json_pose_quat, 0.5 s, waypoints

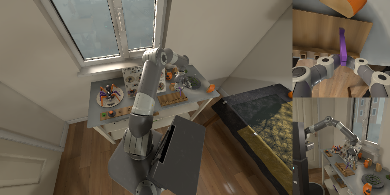R -33 -636 105, -24 11 -96, -64 -77 8, 1, tips 0 -12 175, 30 98 176, 0 12 178, -30 95 176. Base. Head -63 53. Camera -27 90 829, 27 -54 -80, -89 -45 0
{"arm": {"position": [-0.033, -0.636, 0.105], "rotation": [0.008, -0.930, 0.342, 0.133], "gripper": 0.001, "thumb": [0.000, -0.012, 0.175], "index": [0.030, 0.098, 0.176], "middle": [0.000, 0.012, 0.178], "ring": [-0.030, 0.095, 0.176]}, "base": [0.000, 0.000, 0.000], "head": [-1.102, 0.924]}

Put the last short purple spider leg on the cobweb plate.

{"arm": {"position": [0.057, -0.606, 0.206], "rotation": [-0.004, -0.973, 0.203, 0.108], "gripper": 0.000, "thumb": [0.000, 0.010, 0.163], "index": [0.030, 0.097, 0.176], "middle": [0.000, -0.024, 0.156], "ring": [-0.030, 0.095, 0.175]}, "head": [-1.101, 0.924]}
